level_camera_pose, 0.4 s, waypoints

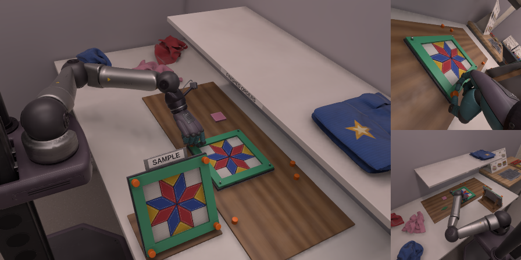R 39 818 905, -2 100 -1, 74 1 -67, 5, tips 19 33 105, 20 60 107, 7 45 63, -10 43 56, -22 42 51. Base. Camera 851, 4 64 77, 100 -7 0
R510705476498600499574501433005t500500500i500500500m500500500r500500500l500500500 B500500500

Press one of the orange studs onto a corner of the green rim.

R510703476497600499574501433000t500505499i499494499m500499502r500499502l501500501
